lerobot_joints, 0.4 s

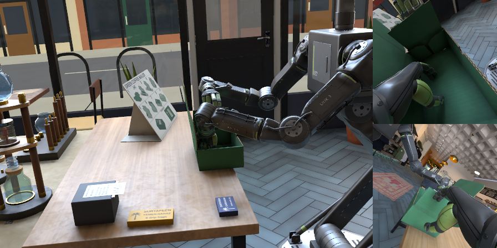R joints 31 24 -1 79 100 -99 -71, 469 -172 903, -1 62 -78, 0 78 62, 70, tips 15 4 124, 24 89 125, 6 90 125, -10 40 66, -21 39 59. L joints 48 11 -40 67 68 -82 -49, 515 19 797, -12 -1 -99, -12 99 1, 56, tips 16 -13 124, 24 -88 126, 6 -81 123, -10 -40 62, -22 -40 56. Torso joints 389. Base. Camera 641 1320 1329, -3 -96 -29, -100 5 -7
{"right_j1.pos": 30.8, "right_j2.pos": 24.2, "right_j3.pos": -1.3, "right_j4.pos": 78.9, "right_j5.pos": 100.3, "right_j6.pos": -98.6, "right_j7.pos": -71.2, "right_grip.pos": 73, "right_thumb_x.pos": 15.3, "right_thumb_y.pos": 4.5, "right_thumb_z.pos": 124.4, "right_index_x.pos": 23.5, "right_index_y.pos": 88.9, "right_index_z.pos": 125.2, "right_middle_x.pos": 6.3, "right_middle_y.pos": 89.9, "right_middle_z.pos": 125.4, "right_ring_x.pos": -9.7, "right_ring_y.pos": 40.0, "right_ring_z.pos": 65.9, "right_little_x.pos": -21.2, "right_little_y.pos": 39.2, "right_little_z.pos": 59.5, "left_j1.pos": 48.2, "left_j2.pos": 10.7, "left_j3.pos": -39.8, "left_j4.pos": 66.6, "left_j5.pos": 67.9, "left_j6.pos": -82.4, "left_j7.pos": -48.6, "left_grip.pos": 59, "left_thumb_x.pos": 15.7, "left_thumb_y.pos": -13.1, "left_thumb_z.pos": 124.3, "left_index_x.pos": 23.6, "left_index_y.pos": -88.1, "left_index_z.pos": 125.7, "left_middle_x.pos": 5.8, "left_middle_y.pos": -80.9, "left_middle_z.pos": 123.1, "left_ring_x.pos": -9.8, "left_ring_y.pos": -40.5, "left_ring_z.pos": 62.4, "left_little_x.pos": -21.6, "left_little_y.pos": -39.5, "left_little_z.pos": 56.4, "t1.pos": 388.7, "forward.pos": 0.0, "left.pos": 0.0, "turn_left.pos": 0.0}

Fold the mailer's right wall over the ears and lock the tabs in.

{"right_j1.pos": 32.5, "right_j2.pos": 22.4, "right_j3.pos": -4.4, "right_j4.pos": 79.4, "right_j5.pos": 96.6, "right_j6.pos": -96.4, "right_j7.pos": -70.1, "right_grip.pos": 73, "right_thumb_x.pos": 15.1, "right_thumb_y.pos": 4.1, "right_thumb_z.pos": 124.0, "right_index_x.pos": 23.6, "right_index_y.pos": 89.4, "right_index_z.pos": 125.1, "right_middle_x.pos": 6.6, "right_middle_y.pos": 88.9, "right_middle_z.pos": 125.4, "right_ring_x.pos": -9.7, "right_ring_y.pos": 40.0, "right_ring_z.pos": 65.9, "right_little_x.pos": -21.0, "right_little_y.pos": 39.3, "right_little_z.pos": 59.5, "left_j1.pos": 48.3, "left_j2.pos": 10.2, "left_j3.pos": -40.2, "left_j4.pos": 64.0, "left_j5.pos": 68.0, "left_j6.pos": -82.8, "left_j7.pos": -49.5, "left_grip.pos": 71, "left_thumb_x.pos": 14.7, "left_thumb_y.pos": -5.6, "left_thumb_z.pos": 124.3, "left_index_x.pos": 23.6, "left_index_y.pos": -87.4, "left_index_z.pos": 125.7, "left_middle_x.pos": 6.3, "left_middle_y.pos": -88.3, "left_middle_z.pos": 125.2, "left_ring_x.pos": -9.8, "left_ring_y.pos": -40.5, "left_ring_z.pos": 64.1, "left_little_x.pos": -21.0, "left_little_y.pos": -39.6, "left_little_z.pos": 56.9, "t1.pos": 388.3, "forward.pos": 0.0, "left.pos": 0.0, "turn_left.pos": 0.0}
